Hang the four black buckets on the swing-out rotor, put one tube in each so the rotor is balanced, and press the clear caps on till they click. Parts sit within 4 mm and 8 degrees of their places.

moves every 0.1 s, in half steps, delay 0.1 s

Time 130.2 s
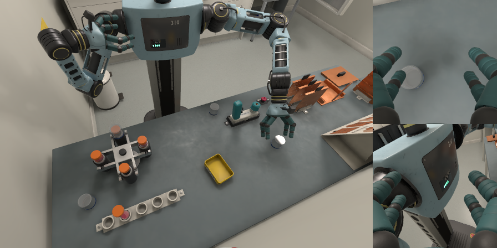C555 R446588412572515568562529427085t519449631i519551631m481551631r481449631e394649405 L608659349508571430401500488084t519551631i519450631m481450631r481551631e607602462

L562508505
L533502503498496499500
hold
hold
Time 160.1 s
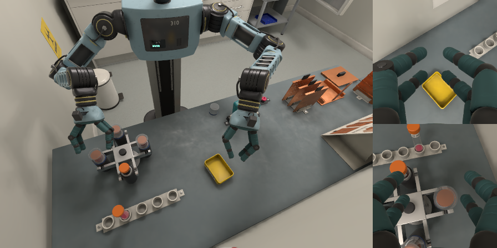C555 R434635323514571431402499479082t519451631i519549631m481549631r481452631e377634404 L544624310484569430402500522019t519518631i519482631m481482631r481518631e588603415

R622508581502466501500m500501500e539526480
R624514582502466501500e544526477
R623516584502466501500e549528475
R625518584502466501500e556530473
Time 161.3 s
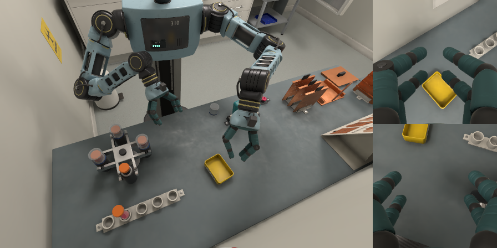C555 R493642362546573449427498431085t519450631i519551631m481551631r481450631e405642390 L545624310484569430402500522019t519518631i519482631m481482631r481518631e588603415

R623520584504464501500
R623518584504464501500e589488470
R623518584502464501500e592484475
R623520584503464499500
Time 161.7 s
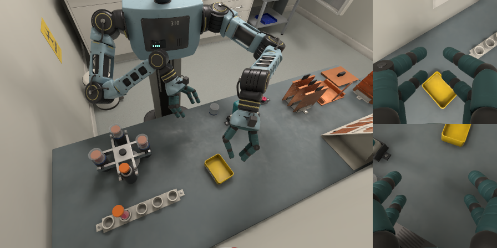C555 R513645375553574460442498419085t519450631i519551631m481551631r481450631e420641385 L545624310484569430402500522019t519518631i519482631m481482631r481518631e588603415

R621524583503466499500
R621528583503466499500
R618538580502466501500
R609550575502466501500e577506523
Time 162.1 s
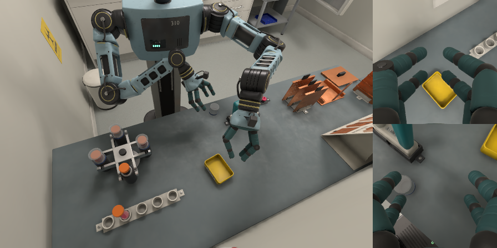C555 R530649387559575469455498411085t519450631i519551631m481551631r481450631e431640385 L545624310484569430402500522019t519518631i519482631m481482631r481518631e588603415

R583560559503472499500
R556562541503480499500
R530546523
hold
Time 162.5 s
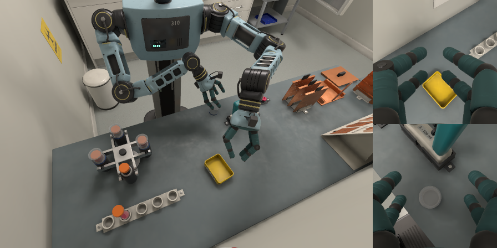C555 R546658397562576480471499404085t519450631i519550631m481551631r481450631e442642389 L545624310484569430402500522019t519518631i519482631m481482631r481518631e588603415

hold
hold
hold
hold
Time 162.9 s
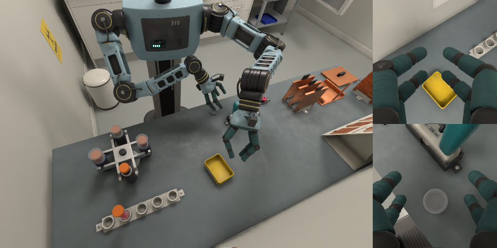C555 R547661398563575481472500404085t519450631i519551631m481551631r481450631e442642389 L545624310484569430402500522019t519518631i519482631m481482631r481518631e588603415

hold
hold
R496500501
hold
R496500501
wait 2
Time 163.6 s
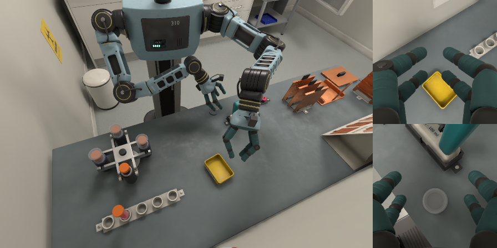C555 R547661398563575481472500404085t519450631i519551631m481551631r481450631e442642389 L545624310484569430402500522019t519518631i519482631m481482631r481518631e588603415

R497520501t500505500i500495500m500495500r500505500
R497540501t500511500i500488500m500489500r500511500
R497554501t500511500m500489500r500511500
R497556501t500500499i500499500m500499500r500501500
R497540501t500504500i500493500m500493500r500507500
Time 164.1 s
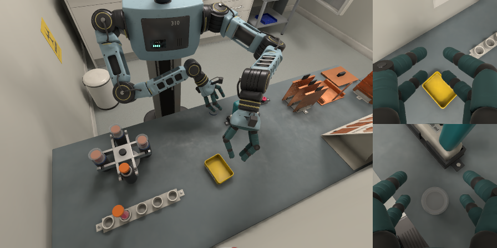C555 R547667398563575481472500404065t519460631i519541631m481541631r481459631e440644390 L545624310484569430402500522019t519518631i519482631m481482631r481518631e588603415

R497524501t500504500i500496500m500495500r500505500
R497508501m500496500r500504500
Rt500503500i500496500m500496500r500504500
Rt500508499i500488498m500489498r500511498
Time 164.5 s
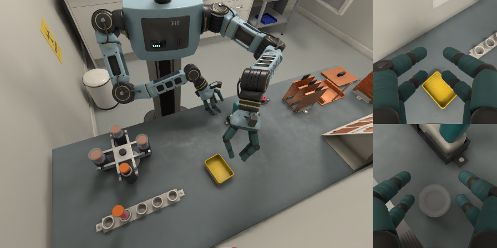C555 R547671398563575481472500404059t519463631i519537631m481538631r481463631e439645391 L545624310484569430402500522019t519518631i519482631m481482631r481518631e588603415

Rt500501500i500499500m500499500r500501500
Rt500505500i500496500m500496500r500504500
Rt500509500i500493500m500492500r500508500
R499500502t500504499i500493499m500493499r500507499
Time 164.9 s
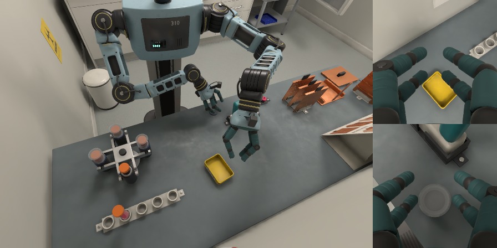C555 R547671398563575481472500404050t519467631i519532631m481533631r481467631e439645391 L545624310484569430402500522019t519518631i519482631m481482631r481518631e588603415

Rt500503500i500496500m500496500r500504500
Rt500504500i500496500m500501500r500499500
Rt500504501i500496501
R497500501t500504500i500496500
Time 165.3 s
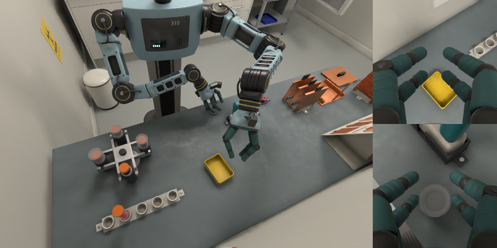C555 R547671398563575481472500404036t519473631i519526631m481530631r481470631e439645391 L545624310484569430402500522019t519518631i519482631m481482631r481518631e588603415

Rt500501500m500496500r500504500
R497496501t500504499i500493498m500489498r500511498
R496478499t500508497i500487496m500483496r500517496
R490456492500502500500t500509497i500487495m500482495r500518495
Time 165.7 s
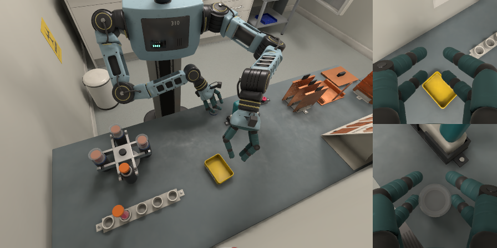C555 R547671398563576481472500404021t519480630i519517630m481529631r481471631e439644391 L545624310484569430402500522019t519518631i519482631m481482631r481518631e588603415

R473436467500506500500t500506498e487486483
R453428441500512500500i500496499m500483496
R434432417500516500500t500501500i500499500
R421442400500518500500t500499500r500517496
